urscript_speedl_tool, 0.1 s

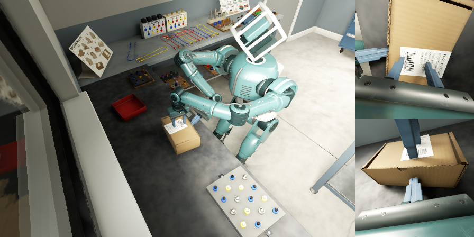R 28 891 808, -71 41 -57, -63 0 78, 0. L -45 843 773, -3 100 -1, -92 -3 -40, 51. Base. Camera 1831, -4 72 69, 100 6 0

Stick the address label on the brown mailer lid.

speedl(in_tool([0.000, 0.000, 0.000, 0.00, 0.00, 0.00]), a=5) # right
rq_move(255) # right
speedl(in_tool([0.000, 0.044, -0.089, 0.00, 0.00, 0.00]), a=5) # left
rq_move(140) # left
set_base([0.000, 0.000, 0.00])
